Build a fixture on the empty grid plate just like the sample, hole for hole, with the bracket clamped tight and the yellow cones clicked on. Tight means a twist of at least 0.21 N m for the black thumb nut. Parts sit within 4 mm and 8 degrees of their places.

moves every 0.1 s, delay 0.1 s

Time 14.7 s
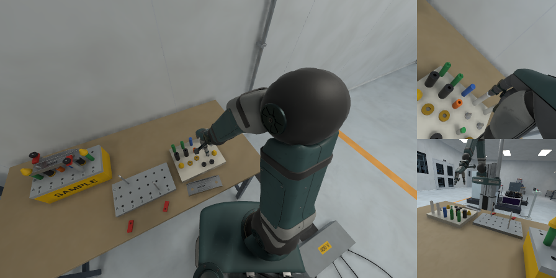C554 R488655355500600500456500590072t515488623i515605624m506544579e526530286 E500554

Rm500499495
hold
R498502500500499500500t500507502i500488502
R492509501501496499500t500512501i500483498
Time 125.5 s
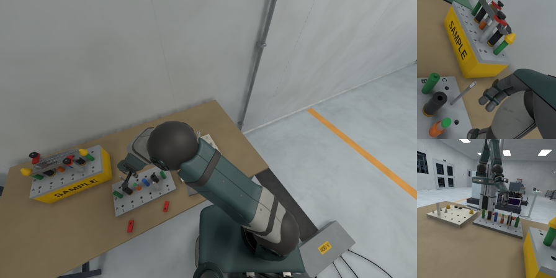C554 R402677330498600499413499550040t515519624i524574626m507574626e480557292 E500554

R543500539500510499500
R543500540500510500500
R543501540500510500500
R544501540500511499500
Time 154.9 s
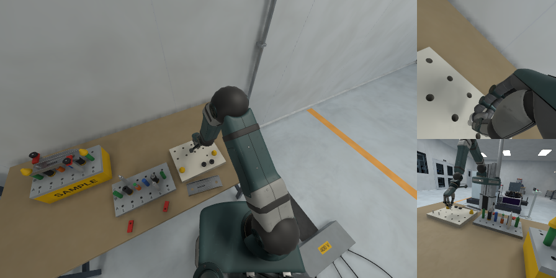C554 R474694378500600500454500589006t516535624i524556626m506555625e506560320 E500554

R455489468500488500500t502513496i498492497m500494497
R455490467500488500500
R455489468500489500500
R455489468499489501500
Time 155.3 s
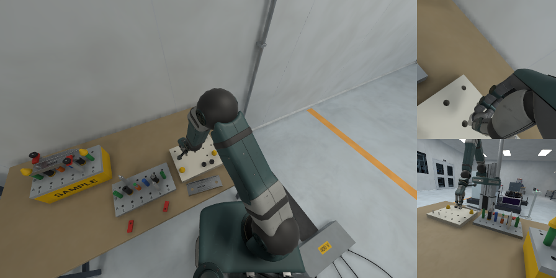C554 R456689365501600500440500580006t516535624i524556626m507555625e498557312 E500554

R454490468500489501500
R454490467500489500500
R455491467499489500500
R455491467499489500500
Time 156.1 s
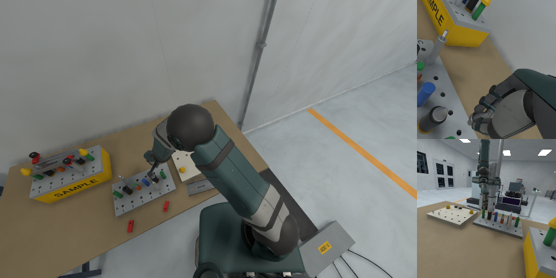C554 R418682338500600500418500557006t516535624i524556626m507555625e484556296 E500554

R455494467500491501500
R455494466500491501500
R456495466500491500500
R458500469500492500500
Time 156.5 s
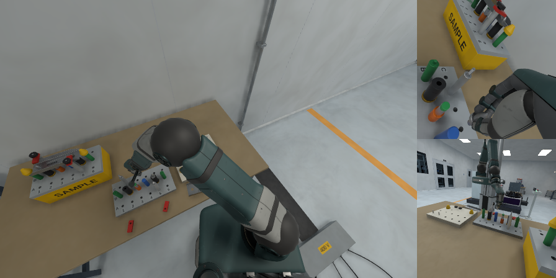C554 R399679325500600500410500544006t516535624i524556626m507555625e477560289 E500554

R463507473500493501500
R472513479500495501500
R484515487
R493513493500499500500
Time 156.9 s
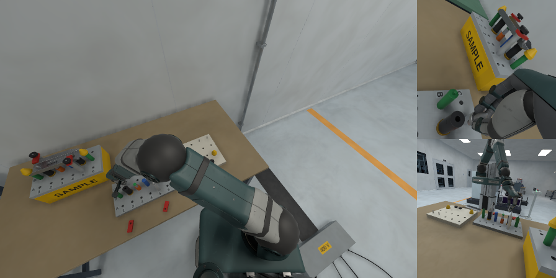C554 R386683315500600500407500536006t516535624i524556626m507555625e470567286 E500554

R498509498
R500504499500500501500
hold
hold
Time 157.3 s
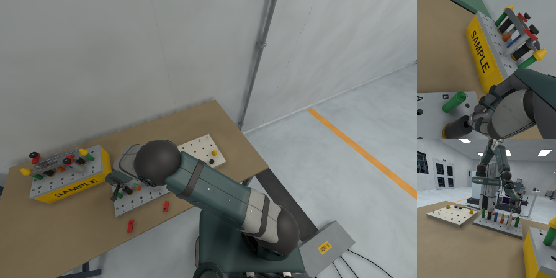C554 R384686314500600500407500536006t516535624i524556626m507555625e469569286 E500554

R500500500
hold
R501501500501499500500
R502501499502498502500
R503502499
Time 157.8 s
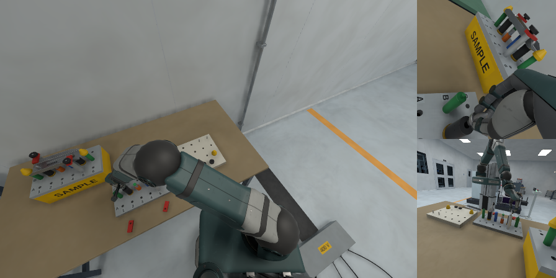C554 R384687314499600501406499535006t516535624i524556626m507555625e469569286 E500554

R502503499
R500503500
R500503500
R500503500
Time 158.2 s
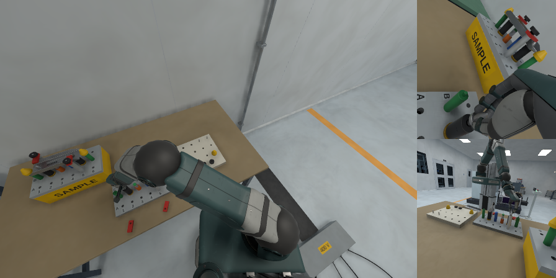C554 R385688314498600502406498534006t516535624i524556626m507555625e469570286 E500554

R500504500
R500505500
R500505500
R501505500
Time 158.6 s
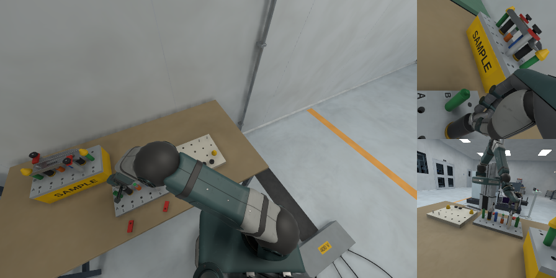C554 R385690314498600502406498534006t516535624i524556626m507555625e468571286 E500554

R501506500
R500506500
R500504500
hold
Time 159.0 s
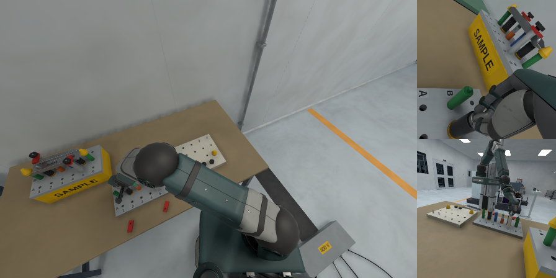C554 R385692314498600502406498534006t516535624i524555626m507555625e467573287 E500554

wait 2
Rt501506498i499496499m500497499
Rt500501500i500500501m500500501
Rt500498500i500502500m500502500
Rt500496500i500505500m500504500
Rt500490500i501512499m500512500
R500501500t500480499i500523498m500522499
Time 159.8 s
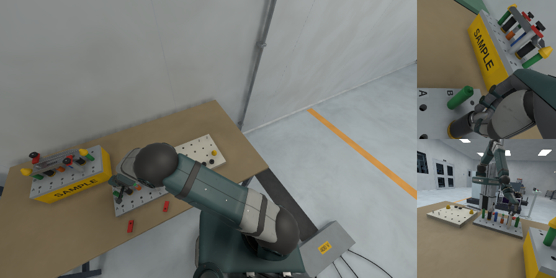C554 R385692314498600502406497534012t516531624i524560626m507558625e467573287 E500554

Rt500485500i499517499m499522499
Rm500513500
Rt499498500m500503501
hold
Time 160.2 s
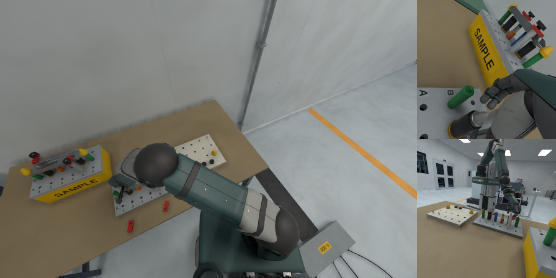C554 R385693314498600502406498534049t516515624i523578625m506580625e467573287 E500554

R501494500
R501483500m500499500
R505473503
R513468507500502500500
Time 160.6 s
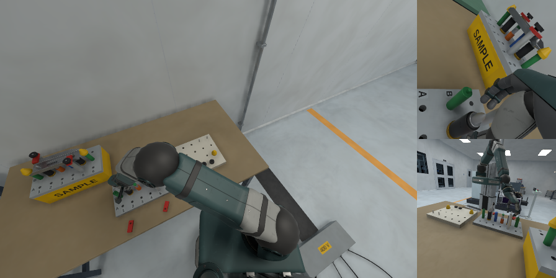C554 R385688314498600502406497534049t515515624i523579625m506579625e469568286 E500554

R524474512500504500500
R536487518500506500500
R544498523500507499500
R548503526500508499500
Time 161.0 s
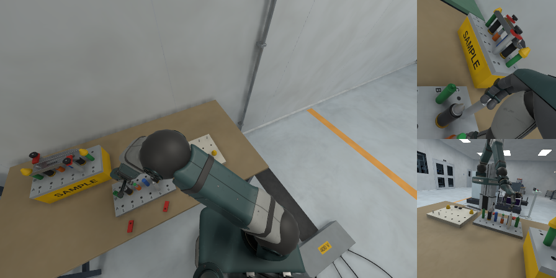C554 R397680320497600502409497540049t515515624i523579625m506579625e477558288 E500554

R549505527500509499500
R550506527499510499500
R550506527500510500500
R551506527500510500500
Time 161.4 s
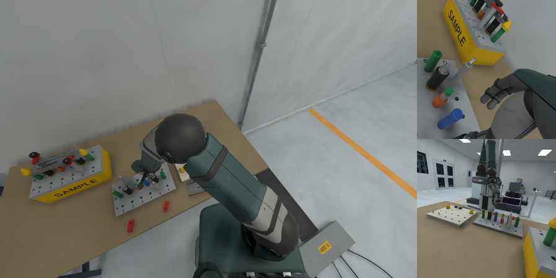C554 R417682330498600502415498552049t515515624i523579625m506579625e485554294 E500554

R551506527500511499500
R550507527499511499500
R550507528500511499500
R551508528500512499500
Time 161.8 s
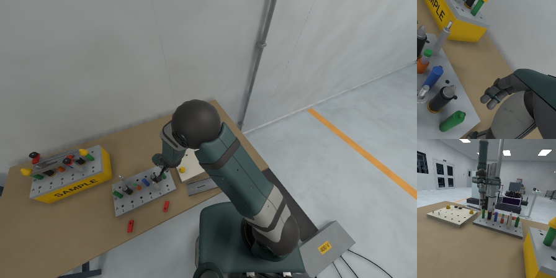C554 R438684341499600501424498565049t515515624i523579625m506579625e492552301 E500554

R552508528500512499500
R552508528500513499500i501500500
R551508528500513500500
R551509527500513500500
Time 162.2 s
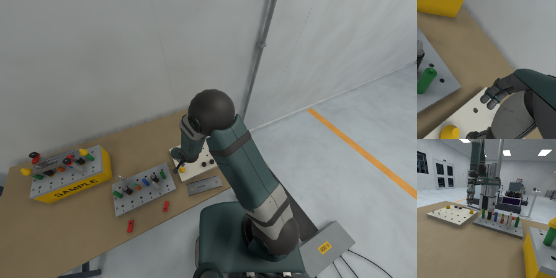C554 R459688352499600501437499578049t515515624i524578625m506579625e500553310 E500554

R551509527500513499500
R552509527499513499500
R552510527500514499500
R552510527500513500500
